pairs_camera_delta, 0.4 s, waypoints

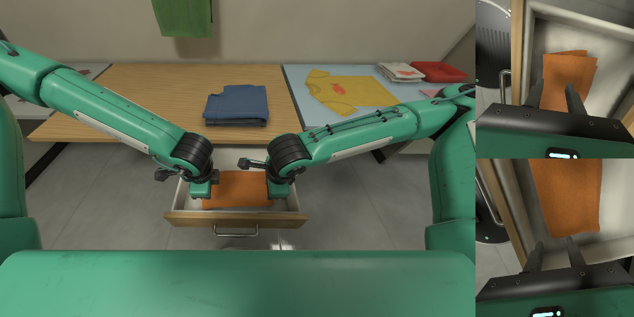R 102 100 509, -1 51 86, 0 -86 51, 40. L -96 99 509, 0 51 86, 0 -86 51, 40. Base. Head 0 52. Camera 1246, 0 -62 -79

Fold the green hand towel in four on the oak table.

R: position x=+0 y=-20 z=-17 rotation rx=-1.5 ry=+0.0 rz=+0.0 | L: position x=+0 y=-20 z=-18 rotation rx=-1.5 ry=+0.0 rz=+0.0 | base forward=+0 left=+0 turn_left=+0.0
